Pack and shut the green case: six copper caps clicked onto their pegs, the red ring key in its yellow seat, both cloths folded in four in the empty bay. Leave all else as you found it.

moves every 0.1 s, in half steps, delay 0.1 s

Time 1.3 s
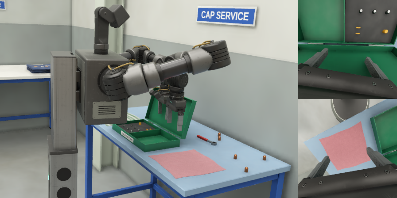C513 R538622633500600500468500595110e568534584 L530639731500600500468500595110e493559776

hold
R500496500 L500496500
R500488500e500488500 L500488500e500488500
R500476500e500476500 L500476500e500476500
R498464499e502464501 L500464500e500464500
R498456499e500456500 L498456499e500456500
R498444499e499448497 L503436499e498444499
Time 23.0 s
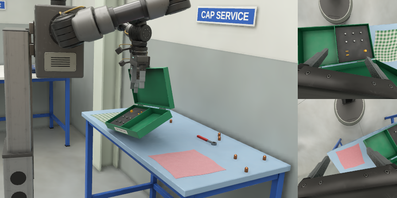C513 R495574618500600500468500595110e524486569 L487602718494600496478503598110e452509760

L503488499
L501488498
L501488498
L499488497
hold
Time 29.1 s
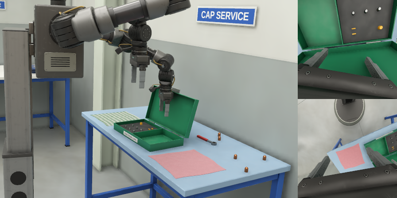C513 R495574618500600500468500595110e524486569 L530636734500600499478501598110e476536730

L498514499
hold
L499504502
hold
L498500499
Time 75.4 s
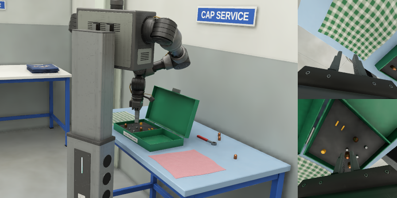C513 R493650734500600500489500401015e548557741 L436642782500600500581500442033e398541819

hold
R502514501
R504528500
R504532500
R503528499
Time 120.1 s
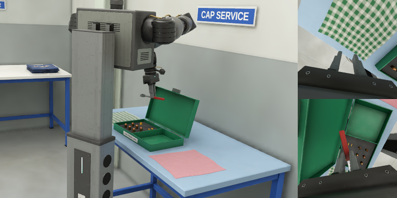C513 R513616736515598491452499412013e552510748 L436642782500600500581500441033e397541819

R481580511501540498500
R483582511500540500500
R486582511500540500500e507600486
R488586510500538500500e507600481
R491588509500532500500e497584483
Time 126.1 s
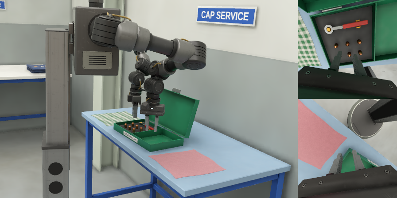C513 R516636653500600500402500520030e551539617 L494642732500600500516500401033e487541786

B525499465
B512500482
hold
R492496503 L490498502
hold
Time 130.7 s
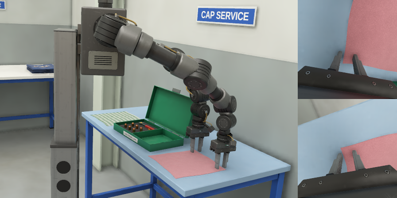C513 R593665624498600499411498455030e555556598 L570665670499600499410498456033e538556703

R500504500500502500500
hold
hold
R498502499500500500494 L498502499500500500491
R496502498500500500486 L496502498500500500483
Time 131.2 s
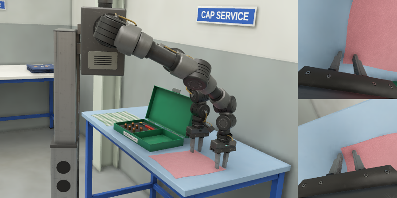C513 R593665624498600499410498456030e555556598 L570665670499600499410498456032e537556703

R495502497 L495502497
R496502495500500500471 L496502500500500500492
R497502496 L494502499500500500492
R496502498
R496502498 L496502498500500500495
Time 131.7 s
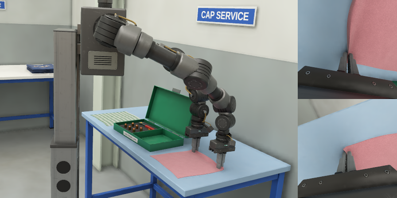C513 R592665624498600499410498456002e555555597 L569665669498600499410498456005e538555704

R495502497 L495502497
R495502497 L495502497
R495502497 L495502497
hold
hold
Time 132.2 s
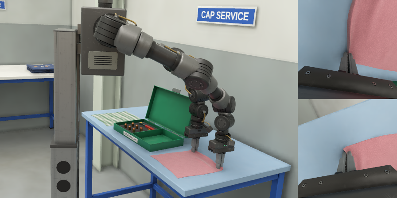C513 R591665623498600499410498456002e556555595 L568665669499600499410498456002e538555704

hold
hold
R482480491 L481478493
R464454482 L463454484
R448428471 L447430473
R432422465 L432424465
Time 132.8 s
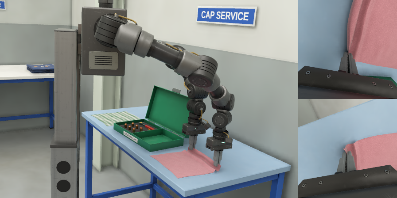C513 R587660621499600499410498456002e558551588 L564660667499600499410499456002e539552707

R422424460 L423426463
R415436459e502452413 L415438459
R409464453502500501500e494472420 L410464456
R406496452e487494433 L407496454502500501500
R406528452500500500500e480524443 L407528454
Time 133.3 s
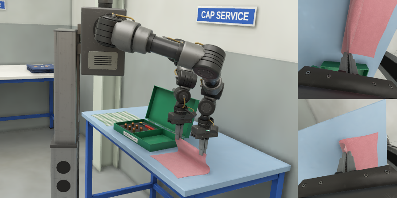C513 R567646611499600500410499456002e560539565 L544646657499600499410499456002e542544710

R415550456501500498500e475542456 L415550456501500498500
R425562462 L424562463
R437562470 L437564470e467566463
R449558476 L451558477e466568478
R463550481500500500516 L462550483500500500516e468558484
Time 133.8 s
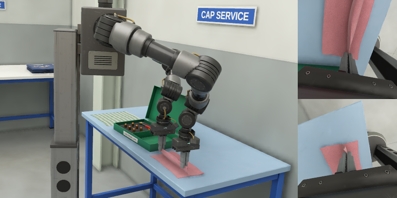C513 R548659601500600500410500456002e554548555 L525659647500600500410500456002e537557700

R479530489 L478530491
R489512495 L489514495
R495502497 L496502498
R492500498 L493500496
R483500494 L484500492
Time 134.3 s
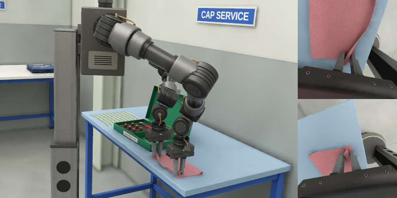C513 R543664599500600500410500456018e551553553 L521664645500600500410500456018e532564697

R474500489 L473500486
R468498484 L465498484
R466492483e485508472 L465492484
R472478485e485504468 L472478488
R482466491e491492473 L482464491
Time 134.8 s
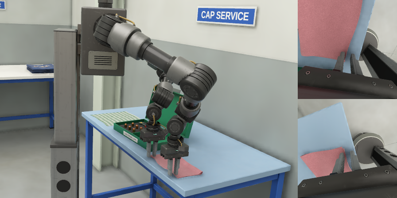C513 R537663596500600500410500456018e549554549 L514663642500600500410500456018e531566694

R493470496 L493470496
hold
hold
hold
R500492500500490500514 L500492500500490500538
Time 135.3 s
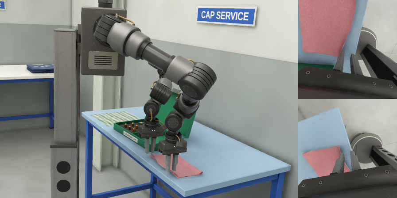C513 R535659595500600500410500456018e548553545 L512658641500600500410500456018e532564693

R500484500500478500500 L500484500500478500500
R500476500500466500500 L503478504500468500500
R500472500500462500500 L505478507499464502500
R501470498498458499500 L508480511499460502500
R499472497498458499500 L509482514499460502500
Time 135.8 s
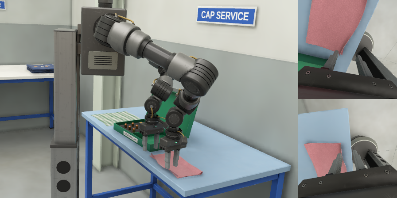C513 R535654595500600500423500436032e549550545 L513654642499600499422499437056e532563695

R499474497500458500500 L511486514500460500500e513482514
R499474497500460500500 L512488515500460500500e516476513
R500474496500460500500 L514490516500460500500
R501474494500458500500 L513492518499460502500
R501474494500458500500e506472496 L515494519499458502500e506496528
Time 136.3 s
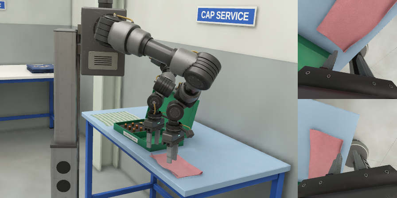C513 R535647594500600500450500413032e551544545 L516651646499600498449498414056e535560700

R501476494500458500500 L515494519499460502500e511482519
R502476492500458500500 L516494517498460499500e511482519
R505476489500458500500e494486481 L517496515498460499500
R510480489500460500500e488498476 L519498512500460500500
R514482489500460500500e490494479 L523500507499460502500
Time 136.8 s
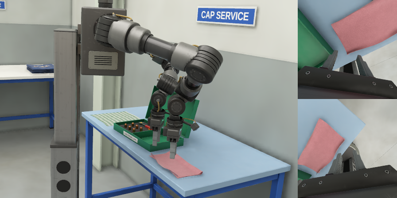C513 R536641592500600500485500401032e552538542 L520650650499600497482497402056e537558706

R520488492500458500500 L525502504497460501500
R524490497500458500500 L525504504498460499500
R525492499500458500500 L523506503498460499500
R525492499500460500500 L522508500500460500500
R525494499500458500500 L521510499500460500500
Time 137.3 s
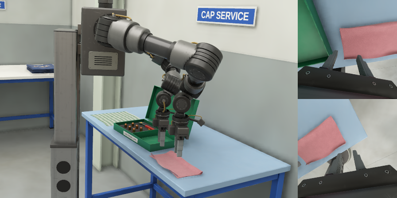C513 R541638590500600500521500402032e551536539 L526651651500600495517495402056e536560709

R525494499500458500500 L518514500498460499500
R525492499500458500500 L514518503498466499500
R525492499500460500500 L510520503498474499500
R524492501500468500500e505484507 L504514500500486500500
R523492498500476500500
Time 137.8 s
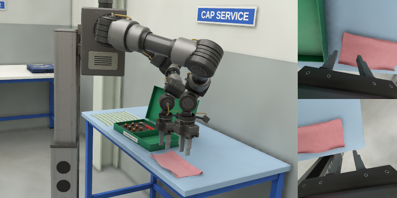C513 R547637590500600500553500416032e551533539 L530655651502600495544495410056e534564711

R516494499500486500500
hold
hold
hold
L496518500
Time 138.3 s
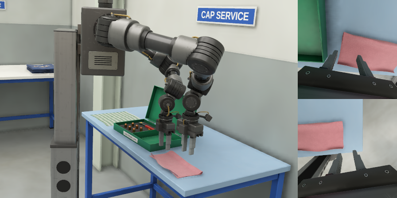C513 R550636590500600500560500420032e552531540 L530655651502600495545495411056e534564711

L492536498
L490544497
L495538497
L497532501
L499522502499498497491
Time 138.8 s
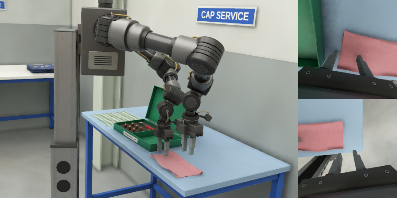C513 R550636590500600500560500420032e552531540 L528663650502600495544495411056e531569710

L500512500
L501506498500500500482
L504504493
L505502491500500500490
L506502488
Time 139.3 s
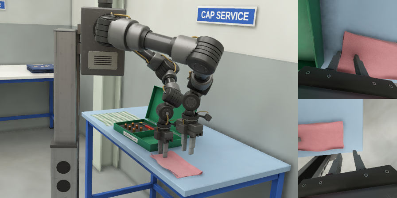C513 R550636590500600500560500420032e552531540 L528665650502600496545495411031e530570709

L505502491498500499490
L505502491
L504504493500500500491
L504504493500500500491
L504504493500500500494
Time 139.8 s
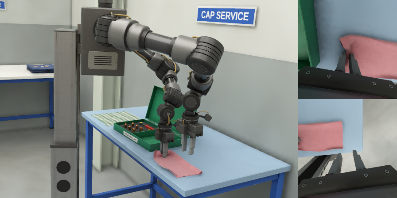C513 R550636590500600500560500420032e552531540 L530665648502600495545495411011e530570707

L505504491500500500494
L505504491
L503504495
L502504496
L501504498500500500490
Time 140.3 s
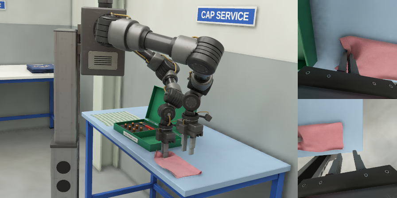C513 R550636590500600500560500420032e552531540 L530665646503600495545495411005e530570705

L499500497
L500478496504500502500
L504450493505500503500
L508422484507500504500e528446472
L511410479507500504500e536424460
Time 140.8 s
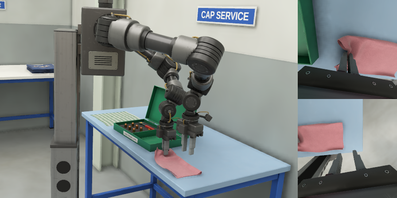C513 R550636590500600500560500420032e552531540 L531659645502600497545497411004e531568704

L513418475e532424460
L512438477e523438469
L507466486e512464481
L503486495
hold
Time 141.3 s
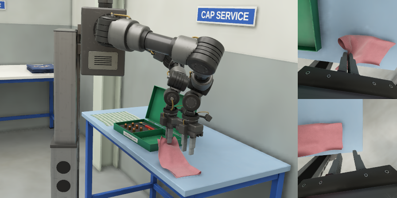C513 R550636590500600500560500420032e552531540 L533644640500600500545500411004e538552696

hold
hold
L501472503500496500500e513466497
L500440504500494500500e524428497
L500410509502490501500e529404501
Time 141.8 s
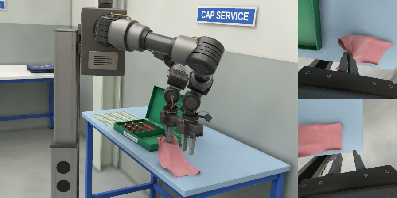C513 R550636590500600500560500420032e552531540 L534640640501600499546499411004e539550696

L497394514501488503500e526394507
L498388526501488503500e523386521
L497392541500488500500e518380530
L496406565e513398558
L496424586501496503500e509420583
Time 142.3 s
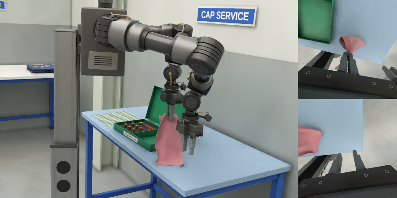C513 R550636590500600500560500420032e552531540 L533615647501600499554499416004e545524699

L495442601501498503500e501424590
L495454610e495430598
L494458612e489444609
L495462606e484460611
L495468589e481468594
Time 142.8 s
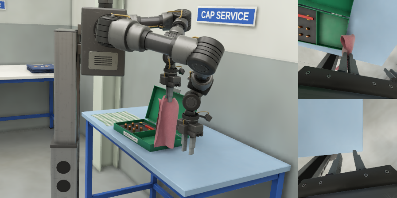C513 R550636590500600500560500420032e552531540 L532601672501600499555499417004e545506722

L497476568e481476567
L497488537
L500496513
hold
hold
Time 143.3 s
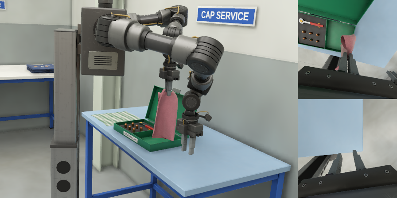C513 R550636590500600500560500420032e552531540 L531598684500600500555500417004e541501737

hold
hold
hold
hold
L495528504
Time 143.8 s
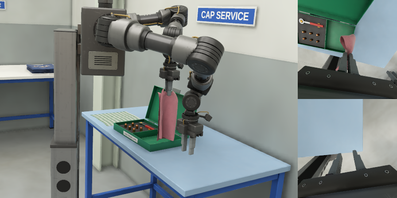C513 R550636590500600500560500420032e552531540 L532598684500600500555500417004e541501737

L491556513
L481572528
L474570543
L463566555
L457558561
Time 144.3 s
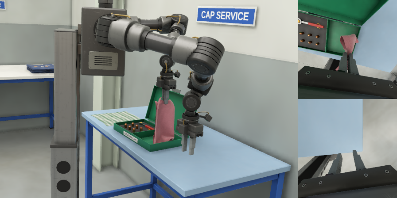C513 R550636590500600500560500420032e552531540 L528612690500600500555500417004e542512740

L456552565e477550558
L455550567e473546562
L455548567e467546564
L455548567e461548568
L461540559e459542562
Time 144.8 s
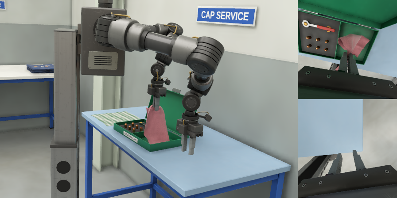C513 R550636590500600500560500420032e552531540 L517625706500600500555500417004e536525755

L466534550e462534552
L480518530
hold
L500500500
hold
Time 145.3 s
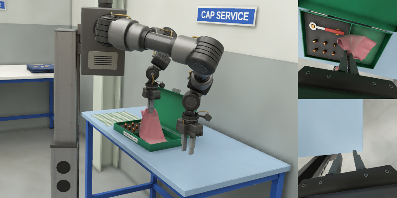C513 R550636590500600500560500420032e552531540 L511630715500600500555500417004e528532766

hold
hold
hold
hold
L499528502
